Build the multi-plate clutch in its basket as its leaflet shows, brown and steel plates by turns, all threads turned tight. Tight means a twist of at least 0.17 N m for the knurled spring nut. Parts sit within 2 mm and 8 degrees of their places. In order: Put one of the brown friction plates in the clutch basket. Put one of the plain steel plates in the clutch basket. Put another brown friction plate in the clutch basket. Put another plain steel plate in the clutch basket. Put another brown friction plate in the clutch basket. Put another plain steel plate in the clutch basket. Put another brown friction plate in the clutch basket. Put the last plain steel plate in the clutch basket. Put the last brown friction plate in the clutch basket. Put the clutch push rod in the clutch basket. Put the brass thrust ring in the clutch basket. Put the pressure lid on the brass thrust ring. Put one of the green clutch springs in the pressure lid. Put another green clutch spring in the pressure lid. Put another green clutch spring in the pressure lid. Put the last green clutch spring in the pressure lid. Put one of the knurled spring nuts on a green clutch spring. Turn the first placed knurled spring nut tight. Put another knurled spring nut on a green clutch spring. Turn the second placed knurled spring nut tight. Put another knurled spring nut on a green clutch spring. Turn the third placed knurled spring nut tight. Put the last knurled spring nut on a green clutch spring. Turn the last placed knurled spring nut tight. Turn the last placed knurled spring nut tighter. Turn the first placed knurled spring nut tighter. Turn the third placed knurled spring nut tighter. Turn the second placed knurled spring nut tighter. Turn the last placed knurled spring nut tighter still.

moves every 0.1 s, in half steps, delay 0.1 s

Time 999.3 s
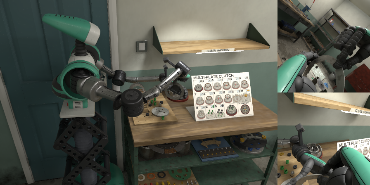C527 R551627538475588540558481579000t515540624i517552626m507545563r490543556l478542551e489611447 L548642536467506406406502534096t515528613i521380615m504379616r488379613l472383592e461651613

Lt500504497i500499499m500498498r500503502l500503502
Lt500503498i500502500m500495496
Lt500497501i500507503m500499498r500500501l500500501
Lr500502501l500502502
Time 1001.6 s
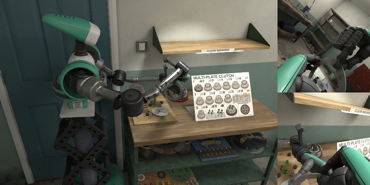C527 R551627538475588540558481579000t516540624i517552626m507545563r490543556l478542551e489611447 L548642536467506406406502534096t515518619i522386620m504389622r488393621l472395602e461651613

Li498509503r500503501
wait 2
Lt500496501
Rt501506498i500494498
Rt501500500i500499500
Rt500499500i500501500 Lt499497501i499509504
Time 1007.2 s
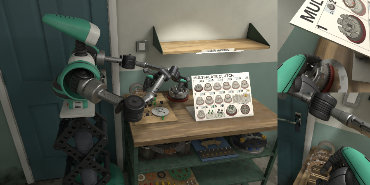C527 R506645554456589514494481598002t515534624i516559625m506544574r490540566l479539559e490622453 L573667588501599513433510427096t516518619i521388620m504390623r487394622l472396602e480618605

R497504510 L501500513e499492510
R495508526 L504500532
R493514546 L505500557
R491520562 L505500578
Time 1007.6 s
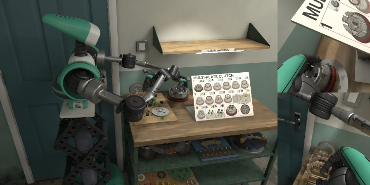C527 R506646557456589514494481598002t515534624i516559625m506544574r490540566l479539559e491623455 L573667592501599513433510427096t516518619i521388620m504390623r487394622l472396602e480617607

R488524573500498500500 L506500591
R487524575e517504559 L507500593
R488524572 L508500591
R491520564 L508500591
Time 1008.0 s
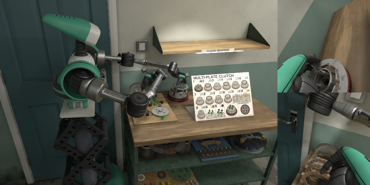C527 R504651572455589513493482598002t515534624i516559625m506544574r490540566l479539559e495625466 L575667611501599513433510427096t516518619i521388620m504390623r487394622l472396602e477617616

R491516547 L506506583
R494510529 L505512572499500498500
R496504513 L504524547
L501534525
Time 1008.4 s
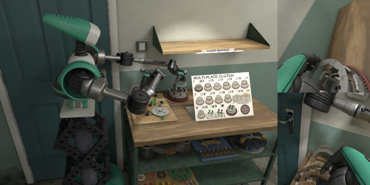C527 R502655581456589513493482598002t515534624i516559625m506544574r490540566l479539559e496626475 L576669627501599512433510427096t516518619i521388620m504390623r487394622l472396602e475618622

L501542504
R501500498 L498544499
L499534498e503506490
L500522500
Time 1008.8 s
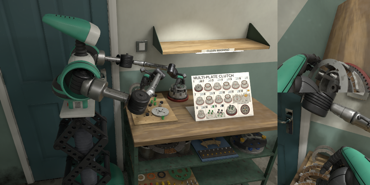C527 R502655581456589514493481598002t515534624i516559625m506544574r490540566l479539559e496626475 L576677629501599512433510427096t516518619i521388620m504390623r487394622l472396602e475621621

L500510500
L498504499
hold
hold
R500512500 L498498499499502498500
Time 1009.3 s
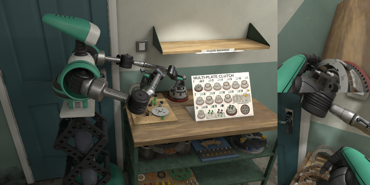C527 R502655581456589514493481598002t515534624i516559625m506544574r490540566l479539559e496626475 L576680629502599512433510427096t516518619i521388620m504390623r487394622l472396602e475621620

R499526502 L498498499497502495500
R498536501 L498500501498502493500
R498538501
R498532499
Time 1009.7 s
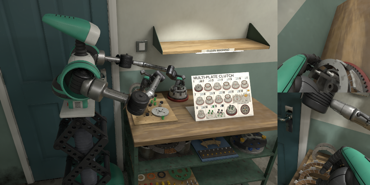C527 R502659581456589514493481598002t515534624i516559625m506544574r490540566l479539559e495628475 L576680629505599511432511427096t516518619i521388620m504390623r487394622l472396602e474622623

R498524499
R501512498
hold
hold
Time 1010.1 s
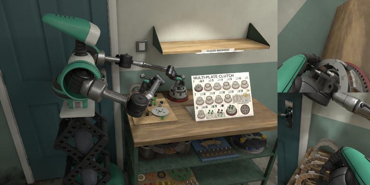C527 R502665581456589514493481598002t515534624i516559625m506544574r490540566l479539559e494631476 L576680629505599511432511427096t516518619i521388620m504390623r487394622l472396602e473622623

hold
Rt500506500i500497501 L498500501t498498500i500503501m500501500r501501500
L498500501501500498500t499500500i500500501m500500501r500500501
Rt500506500i501495500 L498502501t500501499i500499499m500499499r500499500l500499499
Rt500505500i501493499 Lt497502500i500499499m500498499r500499499l500498499
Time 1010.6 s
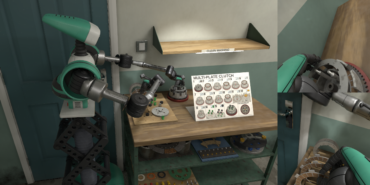C527 R502665581456589514493481598000t515539625i516557626m506544574r490540566l479539559e494631476 L576680629506599511432512427096t516519619i522386620m504389623r487393622l472396602e473622623

Rt500504498i501493498 Lt501503499i500498498m500498498r500498498l500497498
Rt501509496i502490496m500500497r500501498l500500498 L500502500t501503499i500497498m500497498r500497498l500495497
Rt501513495i502487495r500500497 L500502500500500500500t501510493i500492494m500489492r500489493l500488491
Rm500500497r500500497l501500497 Lt501511492r500485491
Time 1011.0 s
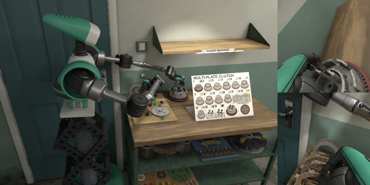C527 R502665581456589514493481598000t515540624i517554626m506544573r490540565l479539559e494631476 L576681629506599511432512427096t518522618i522385619m504387621r487391620l472394601e473622623

Ri501489496m500500497r500500497 Lt496507493
Rm500500497r500500497l501501497 Lt496500499r500494496l499495495
Rm500500497r500500497 Ll499496496
hold
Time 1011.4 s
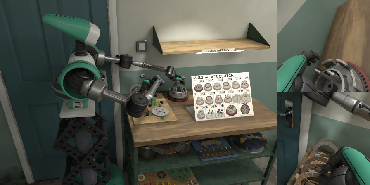C527 R502665581456589514493481598000t515541624i516554626m506544569r490540561l479540555e494631476 L576681629506599511432512427096t515531611i522378613m504377614r487377611l472383593e473622623

Rm500500497r500501497l500500498 Lt500499501
hold
Rm500500497l500500498
hold
Rm500501498r499501499l500501499
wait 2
Rr500501499l500501499 Le496514499
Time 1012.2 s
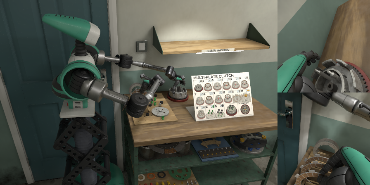C527 R502665581456589514493481598000t515541624i516554626m506545563r490541557l479541552e494631476 L576681629506599511432512427096t515530613i522378613m504377614r487376611l471382591e473622623

Le495526495
Le494532492
Le493530488
Le494530486
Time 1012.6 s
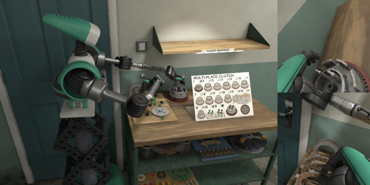C527 R502665581456589514493481598000t515541624i516554626m506545563r490542556l478542551e494631475 L576681629506599510432512427096t515530613i522378613m504377614r487376611l471382591e472627622

Le494528484
Le495528482
Le495526480
Le497522481
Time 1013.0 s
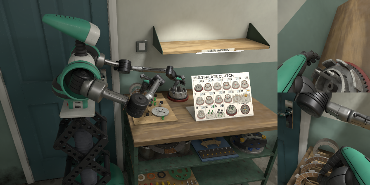C527 R502665581456589514493481598000t515541624i516554626m506545563r490542556l478542551e494631475 L576681629506599510432512427096t515530613i522378613m504377614r487376611l471381591e471633619

L498500499
hold
hold
hold
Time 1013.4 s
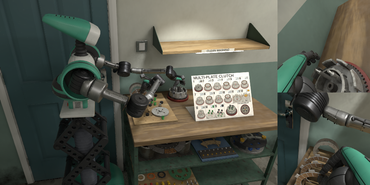C527 R502665581456589514493481598000t515541624i516554626m506545563r490542556l478542551e494631475 L576681629506599511432512427096t515530613i522378613m504377614r487376611l471381591e471635617

R500490500 L500486500t500504496i499495496m500496496r500496496l499496495
R500478500 L501472498
R502462494e507478491 L504454493498502499500
R503452482502502499500 L507444481494508500500m500499500
R510446457509508498500 L519450455482524499500
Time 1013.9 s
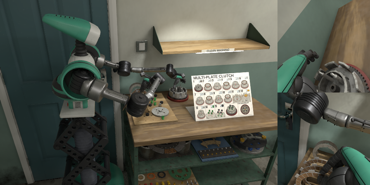C527 R502662581456589514493481598000t515541624i516554626m506545563r490542556l478542551e495629475 L576677629506599510432512427096t515533609i521373610m504373611r487373607l471380589e471634618

R520446429515514498500 L527466426471538500500l499497497
R528446406527522499500 L531480403461546499500
R534444393535530499500e439508369 L528488393456550500500
R540444393537536500500e429502374 L504496395451550503500
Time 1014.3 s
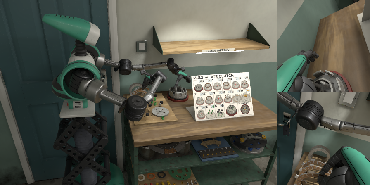C527 R506649568460587528502470595000t515541624i516554626m506545563r490542556l478542551e491628458 L581668614506599490417499445096t515534609i521373609m504373611r487372607l470378587e473631616

R548444401531536500500 L477500402446546506500
R566448421515534504500 L451508408441542511500
R584452438502534507500t503512496r500501500 L438510410440540514500
R599456451491534510500 L433510411439540516500
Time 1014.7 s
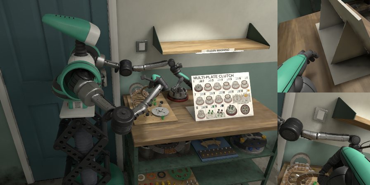C527 R515639550470579553523452585000t515541624i516554626m506545563r490542556l478542551e478627437 L579668594495591459405484475096t515534609i521373609m504373611r487372607l470377586e473633613

R605460459482532512500 L436504410439538516500
R608464470472530513500e541448530 L443484414439534510500
R602470483465526513500e553442548 L452460418439528504500
R581478493468520510500 L463436425438522499500
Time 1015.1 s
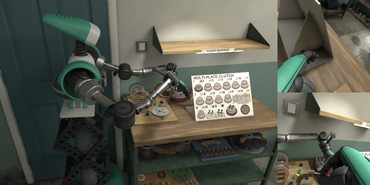C527 R538629540476583551548464580000t515541624i516554626m506545563r490543556l478542551e482619439 L564666572469561427405472516096t515534609i521373609m504373611r487372607l470377586e472638609

R554488500475512508500 L470420427437520497500
R525494501 L476414431435516494500
R506498500496502501500 L477418433439514496500e502504471
L481436447453512497500e500500484
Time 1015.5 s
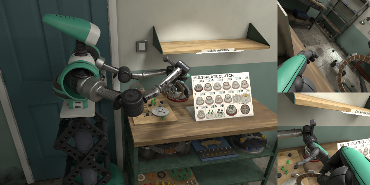C527 R551626538475589539557481580000t515541624i516554626m506545563r490543556l478542551e490611447 L557650556458525413409488540096t515534609i521373609m504373611r487372607l470377586e471641602

L487458465469508498500e503498490
R499500502 L494482484484504500500e502500494
hold
L500498500
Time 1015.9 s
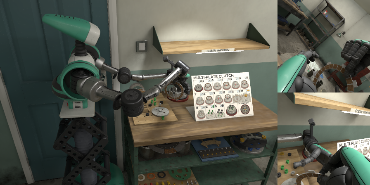C527 R551626538475589539558481579000t515541624i516554626m506545563r490543556l478542551e489611447 L554639548453505412412500547096t515534609i521373609m504373611r487372607l470377586e472641600

hold
hold
hold
hold
L496502493498498501500
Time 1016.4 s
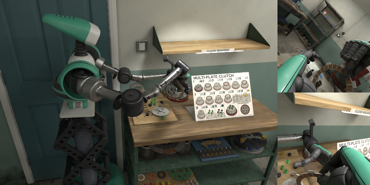C527 R551626538475589539558481579000t515541624i516554626m506545563r490543556l478542551e490611447 L554639547453504412412501547096t515534609i521373609m504373611r487372607l470377586e472641600

L490504485495496503500e482528499
L480508474491494504500e471542500
L478508469490494506500e466546497
L476506466493496504500e471538498
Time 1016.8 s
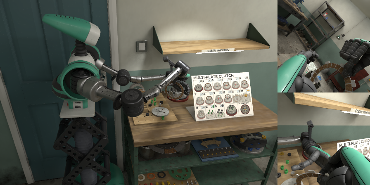C527 R551626538475589539558481579000t515541624i516554626m506545563r490543556l478542551e490611447 L552640545455500411411501545096t515534609i521373609m504373611r487372607l470377586e468646600

L480502467e479526502
L486500475e487514503
L490502483e490510497
L494500492498500499500e495504496
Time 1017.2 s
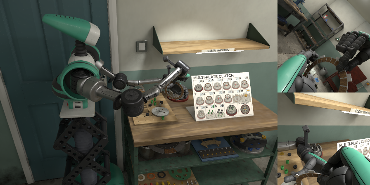C527 R551626538475589539558481579000t515541624i516554626m506545563r490543556l478542551e490611447 L548641538457497410410500543096t515534609i521373609m504373611r487372607l470377586e464652599

hold
L500498500
hold
Lt500498502i500503502m500503502r500502502l501503503
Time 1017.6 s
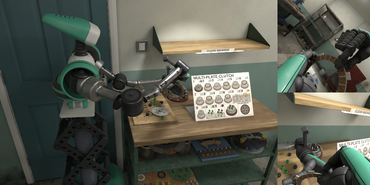C527 R551626538475589539558481579000t515541624i516554626m506545563r490543556l478542551e490611447 L548641537457496410410501543096t515534609i521373609m504373611r487372607l470377586e463652599

Lt500492507i500509507m500509507r500508507l502508508
Lt500489509i500512509m500512509r500512509l502510510
Lt500494506m500512509r500504503l501509508
Lt500503497i500498498m500498497r501501500l500501501
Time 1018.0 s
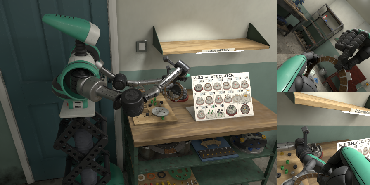C527 R551626538475589539558481580000t515541624i516554626m506545563r490543556l478542551e490611447 L548641537457496410410501543096t515526616i520381616m504383619r487381614l472386595e463652599

Lt500502497i501498497m500495495r501501500
Lt500500498r501501500
Lt500495503i500503502m500501501l500502502
Lt500496503
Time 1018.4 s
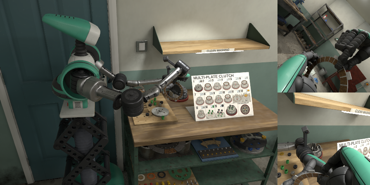C527 R551626538475589539558481579000t516541624i516554626m506545563r490543556l478542551e490611447 L548641537457496410410501543096t515528613i521380614m504380616r487380613l472386595e463652599

Lr500499500
hold
Lt500498500i500502501m500501501r500501500l500501501
Lt500498501i500503502m500502502l500502501
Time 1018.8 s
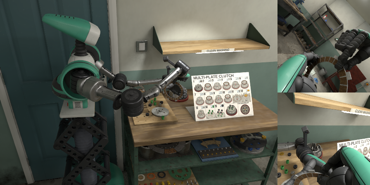C527 R551626538475589539558481579000t516541624i516554626m506545563r490543556l478542551e490611447 L548641537457496410410501543096t515525616i521382616m504382618r487379613l472388597e463652599

Lt499498501l500502501
Lt499497501i500504502m500502501r500499500l500502501
Lt500497501i500504502m500503501
Ll500501501
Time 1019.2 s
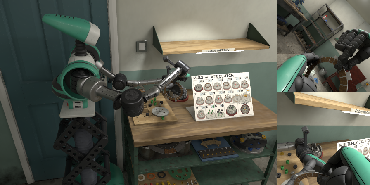C527 R551626538475589539558481580000t516541624i516554626m506545563r490543556l478542551e490611447 L548641537457496410410501543096t515522617i521383617m504385619r487379613l472391599e463652599

Lt500499501i500504503r500501500l500501501
Li500505503m500501501
Lt500498501m500501501l500501501
Li500506503m500501501r500499500l500501501
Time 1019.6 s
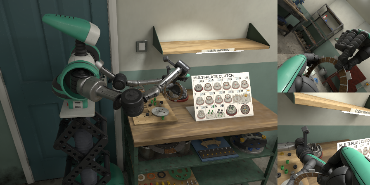C527 R551626538475589539558481579000t516541624i516554626m506545563r490543556l478542551e490611447 L548641537457496410410501543096t515521617i521383618m504387621r487380613l472392600e463652599

hold
hold
hold
Lt499497502i500507503m500501501r500501501
Lt499496502
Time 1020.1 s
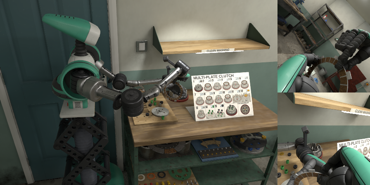C527 R551626538475589539558481579000t516541624i516554626m506545563r490543556l478542551e490611447 L548641537457496410410501543096t515521618i521384618m504387621r487379613l472393601e463652599

Lr500502501
Lm500502500r500502501
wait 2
Rt500506498i501494498
Rt499500500i500499500
Rt500499500i500501500
Rt500498500i500501500
Ri500502500 Lt501496501i500506502r500502501
Rt500498500i499503500
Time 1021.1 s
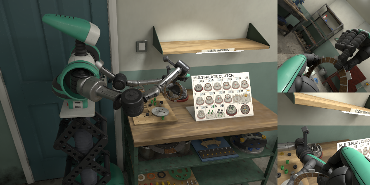C527 R551626538475589539558481579000t516539625i516556626m506545563r490543556l478542551e490611447 L548641537457496410410501543096t514521618i521384619m504388622r487381614l472393601e463652599

Rt500494500i499505500m500498503r500498503l500499503
Rt500495500m500498504r500497504
Rm500499507r500498506l501498506
Rm500500506l500499504
